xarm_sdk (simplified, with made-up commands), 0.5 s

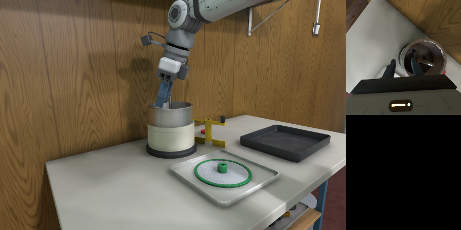R 570 11 172, 33 9 -94, 52 -85 10, 42. Camera 136 413 262, 68 -70 -22, -72 -69 -3
arm.set_servo_cartesian([569.6, 10.8, 171.9, 173.7, -19.1, 33.7])
arm.set_gripper_position(323)

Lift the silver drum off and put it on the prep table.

arm.set_servo_cartesian([569.6, 9.4, 128.4, 173.8, -19.0, 33.7])
